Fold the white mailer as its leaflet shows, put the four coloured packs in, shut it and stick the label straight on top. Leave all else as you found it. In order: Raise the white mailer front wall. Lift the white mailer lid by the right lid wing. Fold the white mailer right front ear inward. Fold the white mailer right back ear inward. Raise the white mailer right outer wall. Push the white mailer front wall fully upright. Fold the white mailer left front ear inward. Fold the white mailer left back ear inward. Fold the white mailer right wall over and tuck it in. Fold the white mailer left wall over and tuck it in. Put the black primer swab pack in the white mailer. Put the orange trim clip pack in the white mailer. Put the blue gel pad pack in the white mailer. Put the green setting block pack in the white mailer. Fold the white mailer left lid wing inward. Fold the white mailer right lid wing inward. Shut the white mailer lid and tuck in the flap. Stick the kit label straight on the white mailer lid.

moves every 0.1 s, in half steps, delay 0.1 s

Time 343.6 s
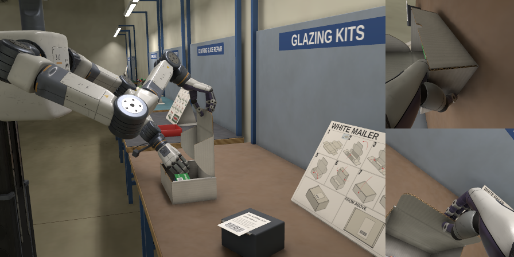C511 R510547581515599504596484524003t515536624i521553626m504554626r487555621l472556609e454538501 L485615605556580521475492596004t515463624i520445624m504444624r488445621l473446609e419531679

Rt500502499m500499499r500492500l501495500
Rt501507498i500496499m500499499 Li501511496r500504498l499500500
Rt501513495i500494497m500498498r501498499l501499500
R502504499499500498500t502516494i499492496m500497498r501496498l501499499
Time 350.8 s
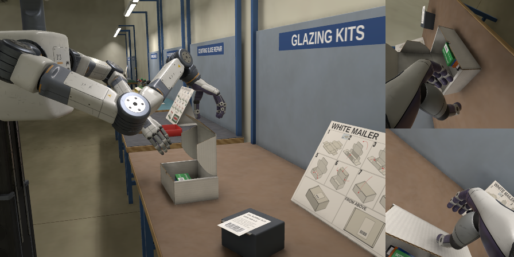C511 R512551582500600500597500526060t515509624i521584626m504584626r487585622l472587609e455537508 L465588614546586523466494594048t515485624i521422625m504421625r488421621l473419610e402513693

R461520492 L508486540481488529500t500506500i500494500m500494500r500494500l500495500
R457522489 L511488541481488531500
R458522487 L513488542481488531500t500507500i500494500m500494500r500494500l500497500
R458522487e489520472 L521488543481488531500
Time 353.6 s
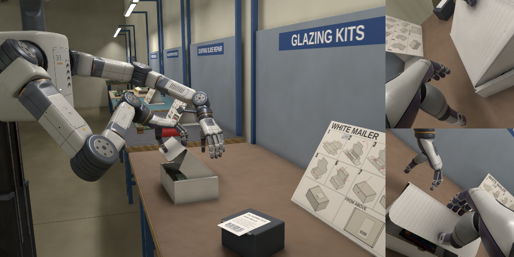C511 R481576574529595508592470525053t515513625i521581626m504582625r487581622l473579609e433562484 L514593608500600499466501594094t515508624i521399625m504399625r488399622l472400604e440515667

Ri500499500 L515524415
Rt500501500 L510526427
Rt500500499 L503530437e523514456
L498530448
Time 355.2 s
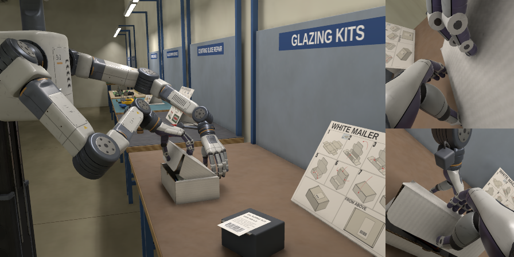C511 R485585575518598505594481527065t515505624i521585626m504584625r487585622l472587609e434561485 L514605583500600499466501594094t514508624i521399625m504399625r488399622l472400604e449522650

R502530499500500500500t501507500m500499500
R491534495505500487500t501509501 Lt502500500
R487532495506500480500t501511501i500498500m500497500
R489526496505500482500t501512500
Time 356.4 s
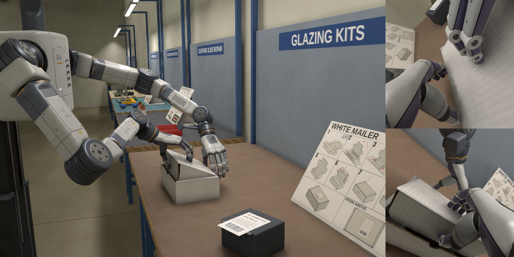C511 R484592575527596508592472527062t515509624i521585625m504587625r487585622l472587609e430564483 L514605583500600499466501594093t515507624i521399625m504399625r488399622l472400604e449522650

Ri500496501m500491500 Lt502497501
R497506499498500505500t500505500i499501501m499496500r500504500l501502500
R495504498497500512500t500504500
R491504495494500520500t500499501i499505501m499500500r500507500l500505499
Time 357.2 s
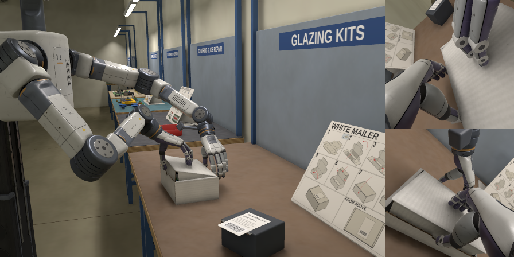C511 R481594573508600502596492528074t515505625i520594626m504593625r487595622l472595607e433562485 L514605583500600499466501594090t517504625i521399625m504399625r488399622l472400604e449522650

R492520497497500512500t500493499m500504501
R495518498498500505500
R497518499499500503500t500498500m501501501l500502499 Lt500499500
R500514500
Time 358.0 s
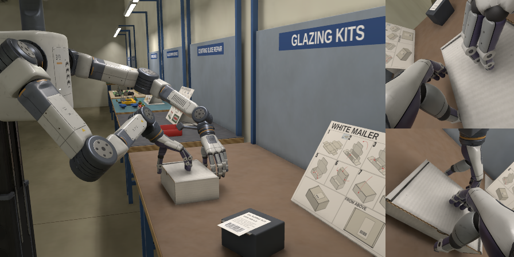C511 R480597573502600501596498528088t515496625i521598625m504598625r487598621l473597606e432563486 L514605583500600499466501594089t516503625i521399625m504399625r488399622l472400604e449522650

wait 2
R496480497 L511468504
R498450490499498503500m501500502 L514436511500498500500e505458515
R509434463504496494500m500499501 L500420533t500502500e491440542
R515442429505492487500t500504500i500496501m499496500r501496500l500498501 L476424553500498500500t499500500i500501500m500501500r500502500l500501501
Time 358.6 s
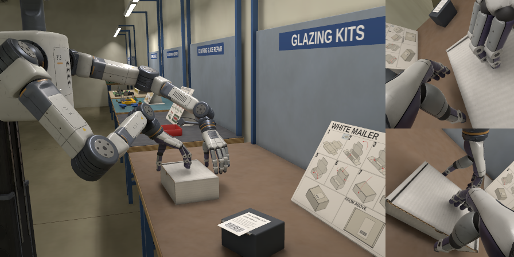C511 R479593572501600500596499529088t515496625i521598625m505599626r487598621l473597606e433562485 L515598584500600499466501594090t516504625i521399625m504399625r488399622l472400604e449518652

R519460405507492481500m499497499 L464440555500494500500t499501500i500503500m500502500
R522476397509490478500t500504499i501494500m500497499r500495500l500497501e462470378 L463460544498492501500t499496500i500505500m500506501r500505500l500503502
R526486395509490478500t500501500i501500500m500501500e451464377 L472480529498492501500i500505500r500505500l500502501
R527488394509490478500t500508501i500496500m500497500r500496500l500497501e443458383 L482490517500492500500t500495500i500505500m500505500r500505500l500506503
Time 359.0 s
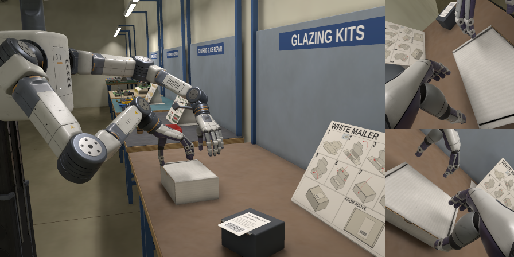C511 R483584554514599506593485534080t515500624i521593626m504595625r488594621l473595607e429557465 L509586594501600499462502593088t515504625i521402625m504401625r488401622l472401605e443508665

R525492393509490478500t500504500m500495500e435452391 L485492511500494500500i500505500m500504500r500505500l500505502
R523494394508490481500t500504500i500495500m500495500r500495500l500496502e432446399 L484492512498494501500t500492500i500505500m500510500r500505500l500504502
R520496393509492482500t500501499i500496500m500495500e431440411 L482492513498492501500t500492500i500505500m500505500r500505500l500503501
R518500392509492482500t500503500i500498500m500499500r500495500l500495501e432436422 L484494512500492500500t500490500i500510500m500509500r500510500l500508501
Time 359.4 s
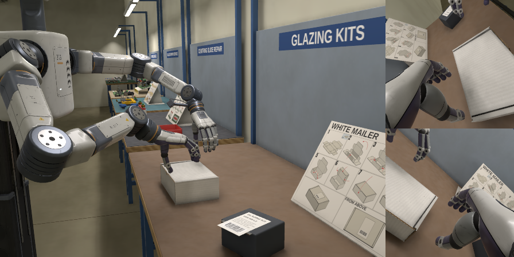C511 R489581532529595513586468539070t515505625i521589626m504591625r488590621l473592608e416547441 L506583598501600498457502590075t515498625i521409625m504409626r488408622l473407608e439505670

R519504389508492483500t501517499i500492500m500495499 L484494512500494500500t500492500i500505500r500505500l500505501
R519506391508492485500t500505500i500496500m500495500r500496500l500496500 L485496510498494501500t500493500i500509500m500510500r500509500l500509500
R518506394509492487500t500502500i500496500m500495500 L485496510498494501500t500498500i500505500m500505500r500505500l500504500
R516508393509492487500t499498500i500497500m500495501r500496500l500496500 L485496510500492500500t500493500i500510500m500506500r500510500l500509500
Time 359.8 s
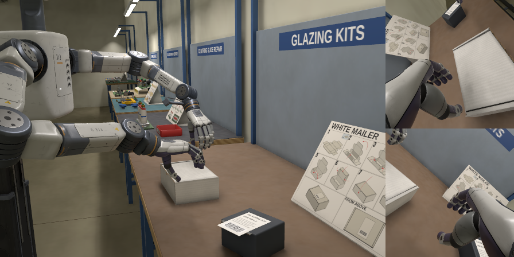C511 R493581509539590521579456542054t516516624i521583626m504586625r488585621l473586609e402533427 L502582600501600497453503588055t515487625i521417625m504418626r488416622l473415610e436502674

R517508390509490487500m500495500 L485494510500492500500t500492500i500505500m500505500r500505500l500503500
R517508395509490487500t500508500i500496500m500498500r500495500l499496500 L485494510500494500500t500490500i500510500m500511500r500510500l500508500
R518506394509492487500t500503500i500497500m500496500 L485496510499494498500t500496500i500505500m500506500r500505500l500503500
R517508390507492488500t501509499i500494499r500495500l500496500 L485496510497492499500t500491500i500510500m500506500r500510500l500508500
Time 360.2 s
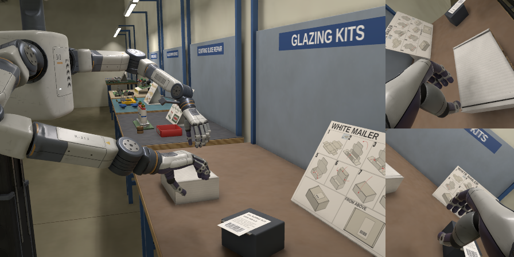C511 R497583486546584530572446544051t515515624i521580626m504581625r488580621l473582609e393527422 L499581602502600497448503585038t515479625i521426625m504426626r488426622l473423610e433500676

R518508392507492488500t500501500i500497500m500496500 L485496511498492501500t500495500i500506500m500506500r500505500l500509500
R519508391508492485500t500508499i500495499r500496500l500496500 L487494510500494500500t500490500i500506500m500511500r500510500l500509500e489486510
R520510393510492484500t501518496i500490498m500495498 L488494508500496500500t500494500i500506500m500506500r500505500e491486509
R521516399510492484500t500502500i500496500m500495500r500496500l500496500 L489498505500496500500t500494500i500506500m500506500r500505500l500506500
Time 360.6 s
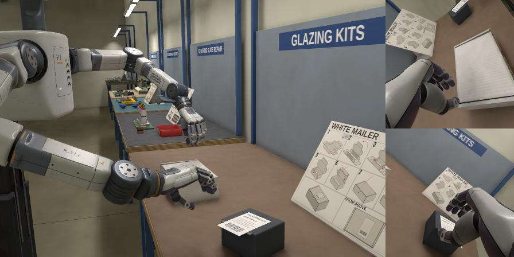C511 R501584463552577537563436544040t515521624i521575625m504577625r488575621l473577609e390527422 L496580604503600496444504583021t515472625i521436626m504436626r488435622l473434610e430498679

R527540425515494480500 L491498504500496500500t500494500i500506500m500506500r500505500l500506500
R530562457519496475500t499494502i500500501m500497501r500496500l500496500 L492498506500496500500t500494500i500506500r500505500l500506500
R530572493519498475500t500498501i500501500m499500500l500497500 Lt500493499i500506499m500506499r500505500l500506500
R527568514516500477500t501511498i500495499m500498499 Lt500493499i500506499m500506499r500505500l500506500
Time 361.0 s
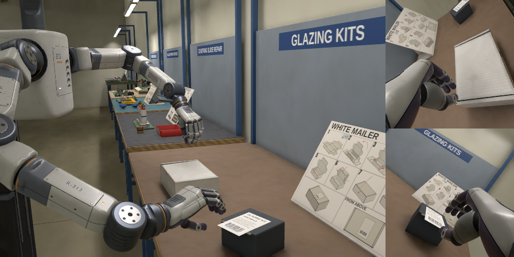C511 R506591447561564548550423539032t515524624i521570625m504572625r488571621l473573609e399540430 L494579605503600496441505581006t515464625i521443626m504444626r488442622l473441610e428496681

R517544516509502487500t500501500i500499500m500497500 Lt500494498m500502499r500506500
R506516508t500508498i500496499m501497499 L498500501t501484494i499508497m500504498
R500500500500500500500t499495501i500501501m500498501 Lt504472486i499515493m500507496
Lt504469484i498518492m501508496
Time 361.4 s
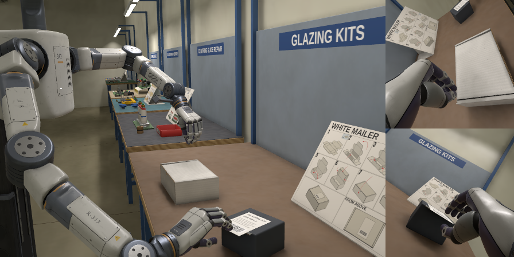C511 R510600449567553552542415533024t516529623i521567625m504569625r488569621l473571609e410551442 L494579606503600496441505581000t515457624i521447625m504448625r488449622l473446610e428496681

Lt503479490i498513495m501505498
Lt502493496i497506497m500502499
Lt500502500i497502499m499500500
Lt500506501i499501500m499499501
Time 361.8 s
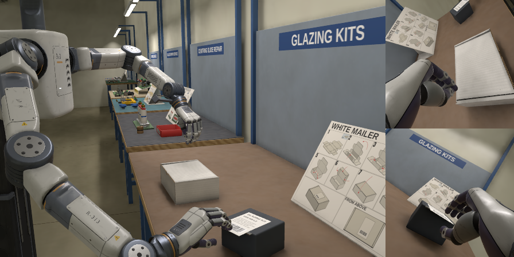C511 R510600449567553552542415533028t515526624i521568626m504568626r488569621l473571609e410551442 L493579606503600496441505581000t514450621i522448625m504449624r488449622l473447610e428496681

R497500499 Li500501500
Lt500504501i500501500
hold
hold
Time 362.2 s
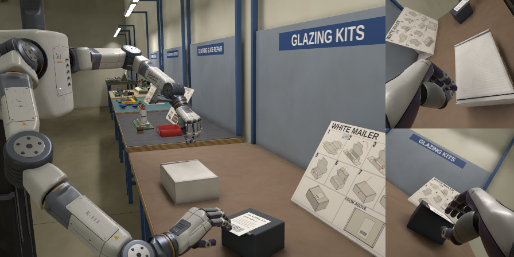C511 R510600449567553552542415533028t515525624i521568626m504568626r488569621l473571609e410551442 L493579606503600496441505581000t514454621i522447626m503449625r488449622l473447610e428496681

R515500513
R526502523
R529502524e521510517
R527502520e518508514
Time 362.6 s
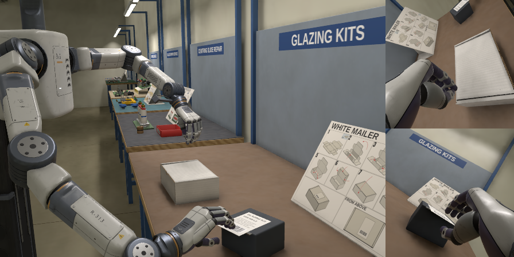C511 R513600452567553552542415533028t515525624i521568626m504568626r488569621l473571609e412551444 L493579606503600496441504581000t514454621i522447626m503449625r488449622l473447610e428496681

R525502519
R521500517
R511500510 Lt500503500
hold
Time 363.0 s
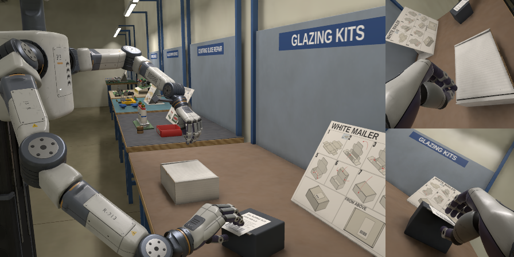C511 R518600456567553552542415533028t515525624i521568626m504568626r488569621l473571609e416553447 L493579606503600496441504581000t514454621i522447626m503449625r488449622l473447610e428497681

hold
Rt500504501i500495500m500494500r500496500l500495500 Lt500502501
hold
Rt500505500i500494500m500494500r500496500l500495500
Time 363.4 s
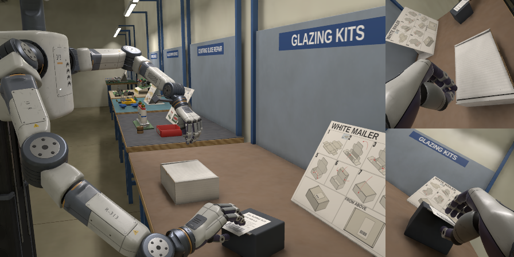C511 R518600456567553552542415533027t515526624i521567626m504567626r488569621l473570609e416553447 L493579606503600496441505581000t513456621i522447626m503448625r488449622l473447610e428497681

Rt500506500i500494500m500494500r500496500l500495500 Lt501500501
Rt500506500i500494500m500494500r500496500l500495500
Rt500505500i500494500m500494500r500496500l500495500 Lm501501500
Rt500506500i500494500m500494500r500496500l500495500
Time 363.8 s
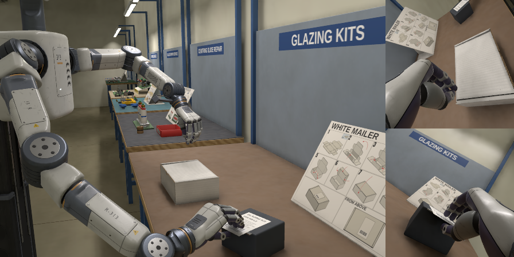C511 R518600456567553552542415533012t515533625i521560626m504559626r488563621l473563609e416553447 L493579606503600496441505581000t514456622i522447626m503448625r488449622l473447610e428497681

Rt500506500i500494500m500494500r500496500l500495500 Li500501499m501501499
Rt500506499i500494499m500495499r500496500l500495500 Lt501500500i500502499m500501499
Rt500503499i500498499m500498499r500493500l500492500
Rt501511496i500495498m500496497r500489500l500492500 Li499502500
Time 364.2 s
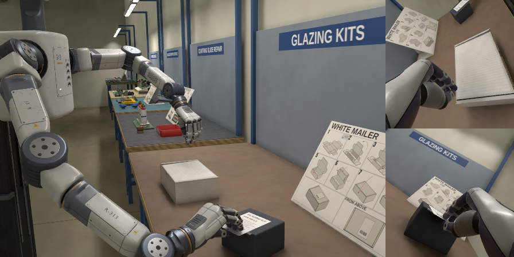C511 R518600456567553552542415533002t515537625i521554626m504554627r488558621l473557609e416553447 L493579606503600496441505581000t514456622i522447625m504448625r488449622l473447610e428497681

Rt502518493i499491496m501494496
Rt502522491i499488495m501492496 Lt501499500
Rr501496498
Rt502519492r501495498 Li500502499
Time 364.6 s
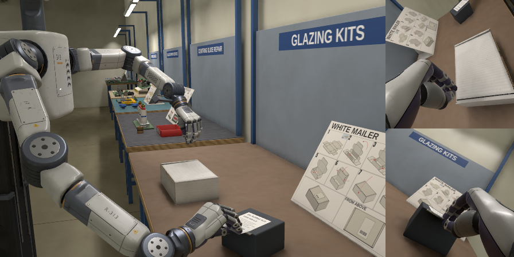C511 R518600456567553552541415533000t515540624i521553625m504553625r487551622l473550609e416553447 L493579606503600496441505581000t514456622i522447626m504448625r488449622l473447610e428497681

hold
hold
R499500498
R499492498
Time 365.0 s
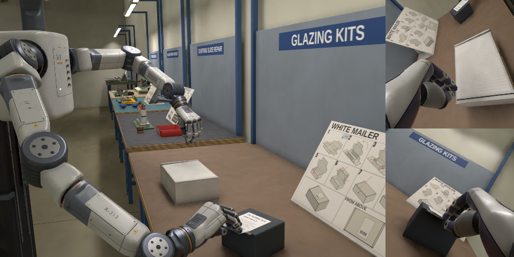C511 R518600456567553552541415533000t515541624i521553625m504553626r487551622l473549609e416553447 L493579606503600496441505581000t514456622i522447626m504448625r488449622l473447610e428497681

R496484495
R493478494r501494497
R489472492
R489464492
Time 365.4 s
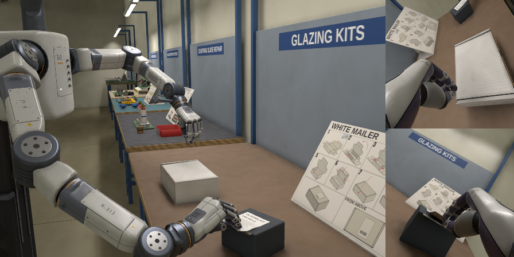C511 R518596456567553552542415533000t515542623i521552625m504552625r487547621l473549609e413551443 L493579606503600496441505581000t514456622i522447626m504448625r488449622l473447610e428497681

R489456490i499488495r500499500
R489446492
R490430494
R490416494
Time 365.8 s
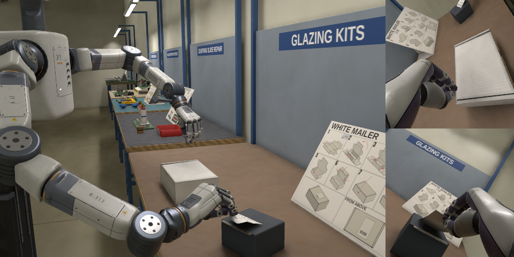C511 R515586454567554552542416533000t515542623i522552625m504552625r488546620l473549609e406547436 L493579606503600496441505581000t514456622i522447626m504448625r488449622l473447610e428497681

R492412493
R494422496
R496450497t502516494
hold
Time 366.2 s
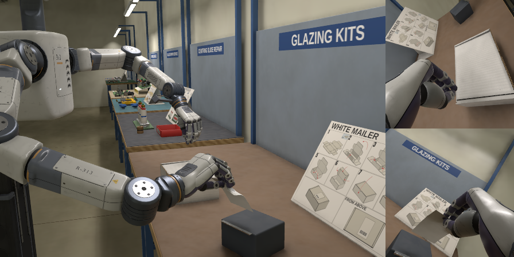C511 R514568453567553552542415533000t515542623i522552625m504552625r488546620l473549609e399537428 L493579606503600496441505581000t514456622i522447626m504448625r488449622l473447610e428497681

hold
hold
hold
Re498522510
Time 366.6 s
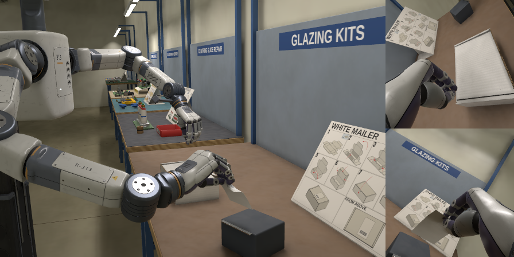C511 R514568453567553552542415533000t516542624i522552625m504552625r488546620l473549609e398536427 L493579606503600496441504581000t514456622i522447626m504448625r488449622l473447610e428497681

Re491536518
R500502500e490540520
Re492538521
Re496538524
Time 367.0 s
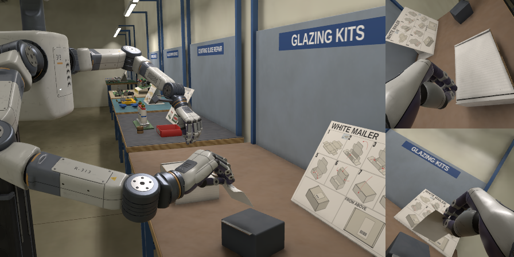C511 R514568453567553552542415533000t516542624i522552625m504552625r488546620l473549609e397542430 L493579606503600496441505581000t514456622i522447626m504448625r488449622l473447610e428497681

Re498538528
Re498538529
Re501538530
R500500504e502538532 Lt501499501i499502499
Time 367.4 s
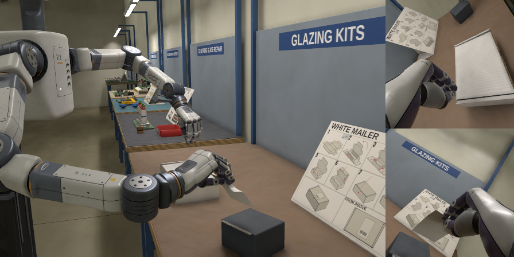C511 R514568452567553552542415533000t516542624i522552625m504552625r488546620l473549609e396550436 L493579606503600496441505581000t514456622i522447626m504448625r488449622l473447610e428497681

R492502539500504500500e481538529
R483504581500508500500
R475504607500510500500 Lt501499499
R474504614502510499500 Lt501499499i500503499
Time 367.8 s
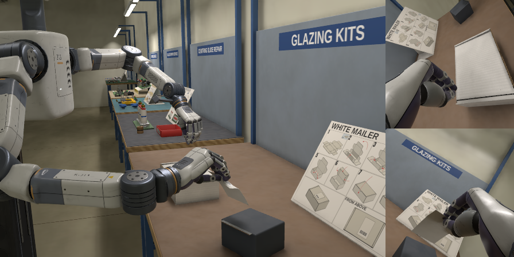C511 R512569463568553550543416532000t516542624i522552625m504552625r488546620l473549609e392558442 L493579606503600496441504581000t514456623i521447626m504448625r488449622l473447610e428497681

R474504614501510497500
R477506610499510498500
R477506610500510500500
R477506610500510500500
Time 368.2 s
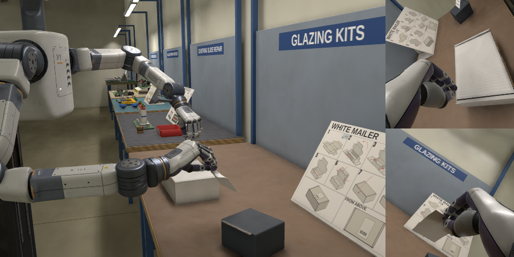C511 R507569487572553544545415528000t516542624i522552625m504552625r488546620l473549609e383564447 L493579606503600496441505581000t514456623i522447626m504448625r488449622l473447610e428497681

R474504614500510500500
R474504614500510500500
R475504611500508500500
R477506610500508500500
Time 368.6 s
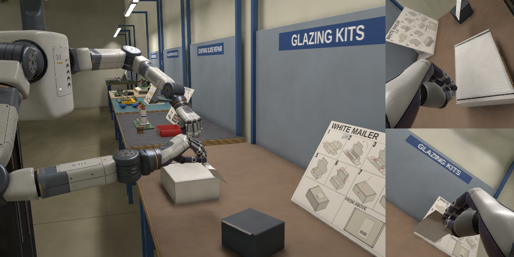C511 R502571511575553538547415525000t516542624i522552625m504552625r488546620l473549609e380568452 L493579606503600496441504581000t514456623i522447626m504448625r488449622l473447610e428497681

R478506612500510500500t503515494i498487494m500493496e513528547
R476506613500510500500e513532556
R477504610500510500500e510534568
R476504613500510500500e504536584
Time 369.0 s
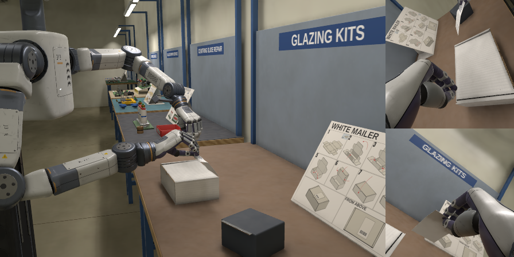C511 R497572535578553533549415521000t516542624i523552625m504552625r488546620l473549609e382574462 L493579606503600496441504581000t514456623i522447626m504448625r488449622l473447610e428497681

R477504610500510500500e497534597
R477506610500508500500e498528598
R477506610500508500500e513518580
R476504609500510500500e536510563
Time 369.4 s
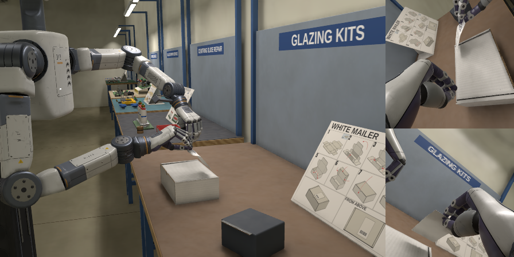C511 R493573558580553527550415517000t516542624i523552625m503552625r488546620l473549609e383581482 L493579606503600496441504581000t514456623i522447626m504448625r488449622l473447610e428497681

R484504574e532504536
hold
R499500503
hold
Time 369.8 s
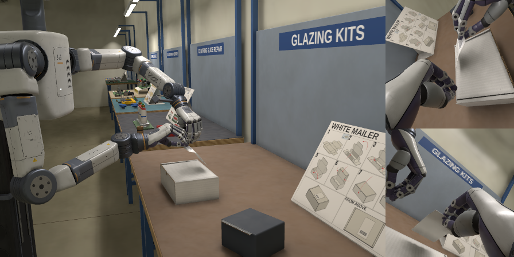C511 R490573571581553524551415516000t516542624i523552625m503552625r488546620l473549609e388582491 L493579606503600496441505581000t514456623i522447626m504448625r488449622l473447610e428497681

hold
R500512500497502499500e507498492
R500526500497504499500t502515494i497486494e516496486
R497534499497504499500e511498490
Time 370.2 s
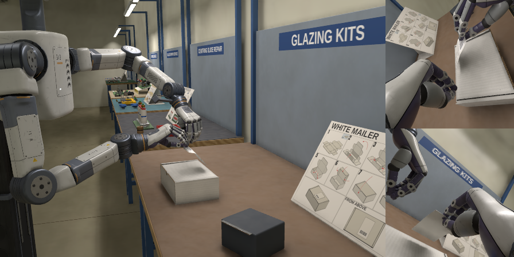C511 R490575571582553523551415516000t516542624i523552625m503552625r488546620l473549609e388582490 L493579606503600496441505581000t514456623i522447626m504448625r488449622l473447610e428497681

R496532500495504498500e499500498
R490526498
R485520496
R482520495t501517493i495487493m501493496
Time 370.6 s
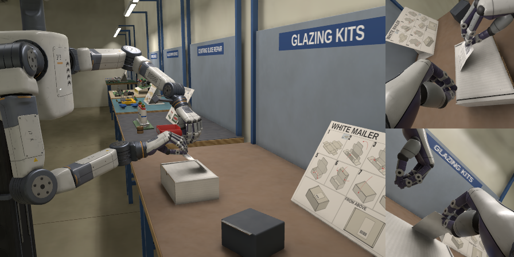C511 R488581570583553520550415517000t517541624i525550625m503552625r488546620l473549609e389582489 L493579606503600496441505581000t514456623i522447626m504448625r488449622l473447610e428497681

R484520494
R487522495 L504508485e515496489
R488522497 L508514465e529496477
R488524497 L512518455e538502469
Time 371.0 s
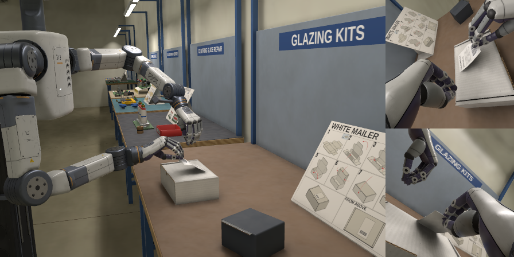C511 R485585569583553519550415517000t516541624i522551625m504552625r488546620l473549609e386582487 L494580604503600496441505581000t514456623i522447626m504448625r488449622l473447610e429496680

R489524496 L511520453e537502467
R491524495 L512522455e536506468
R492522497 L511518457e535508466
R495520498 L508512470
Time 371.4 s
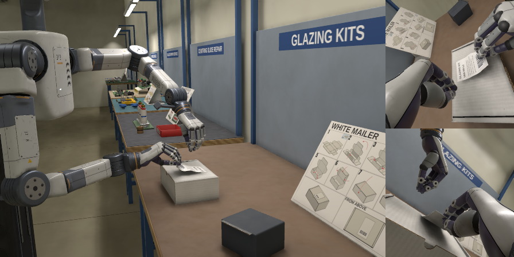C511 R483590569583553520550415517000t516541624i522551625m504552625r488546620l473549609e385582485 L496584594502600496441504581000t514456623i522447626m504448625r488449622l473447610e437497673

R496520500
R497512499
L498498501
Rt502516494i497487494r501498499
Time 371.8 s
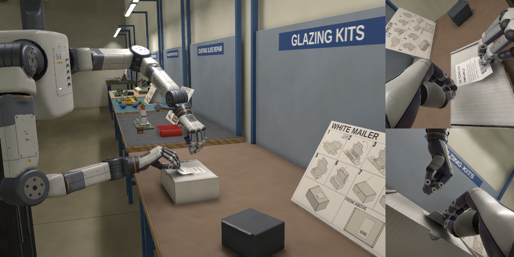C511 R482593568583553520550415517000t516541624i522551625m504552625r487547621l473549609e385581485 L497585591503600496441504581000t514456623i522447626m504448625r488449622l473447610e440498670

hold
L502502499
R503504501i500489496 L507506486500504500500t501501500i500501500m500500499r500498500l500499500
R503508501 L512510470501512502500t500504501i500499500m500498500r500496500l500497500
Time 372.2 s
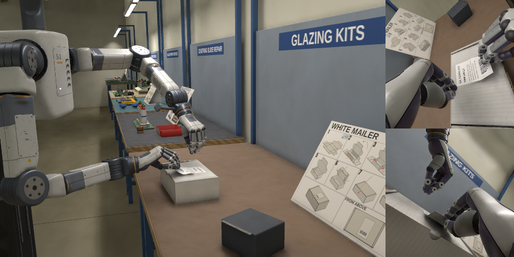C511 R482593568583553520550415517000t516541624i519551625m504552625r488546621l473549609e385581485 L497586591503600496441505581000t514456623i522447626m504448625r488449622l473447610e440498670

R504508500 L514514460501516502500t500513501i501489501m500492500r500489500l500493500
R504508500 L516514459503518501500t500507501i500496500m500496500r500494500l500495500
R504506500 L516514459503518501500t501513501i499489499m500488500r500488500l498488500
Rt501517493i500489494m501494497 L514514460503516501500t501503501i499498499m500496500r500497500l500495500
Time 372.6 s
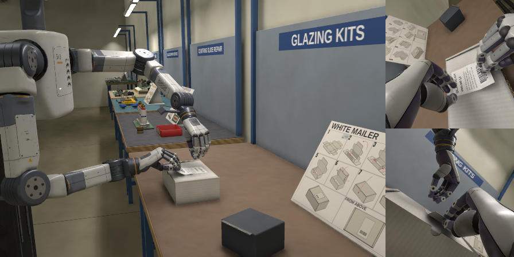C511 R482595569583553520550415517000t516541624i520551625m504551625r488547621l473549609e385581485 L500588583501600498451503587008t514465624i522441626m504442625r488441622l473440610e444501664

L512518461503514501500t501511500i499490499m500489500r500490500l500489500
L512520465501514502500t500507500
Rt500516493m500495498r501497498 L509524478500510500500
L505528491e509514482
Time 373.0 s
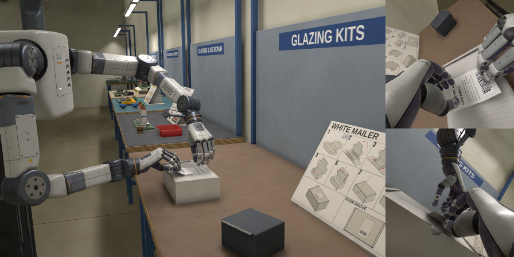C511 R482595568583553519550415517000t516541624i521551624m505551625r488547621l473549609e385581485 L502592575500600499461501592029t515475624i521431625m504431625r488431622l473429610e449508657

L500528500e505508491
L500520500500500500500e500514496
L500520500e500514496
L500520500e500512496
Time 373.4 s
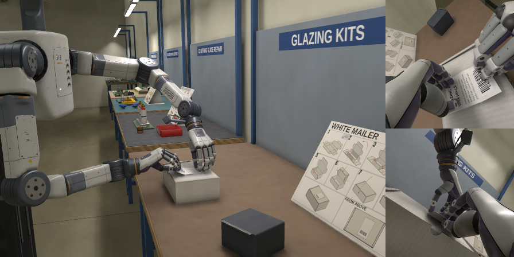C511 R483595569583553519550415517000t516541624i521551624m504551625r488547620l473549609e385582485 L502597574500600499462501592032t515477624i521430625m504430625r488430622l473428610e450511654

L499522503
L499520503t500499500
L499510503
L499500503
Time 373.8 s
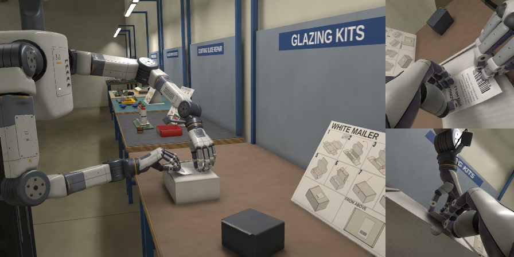C511 R482595569583553519550415517000t516541624i521551624m504551625r488546620l473549609e386582485 L503597574500600499462501592032t515477624i521430625m504430625r488430622l473428610e450511654

L493492499t500498500
L485486496t501493499i500502500m500502500
L475486494t500501500i500500501m500500501
L472492491t500502500
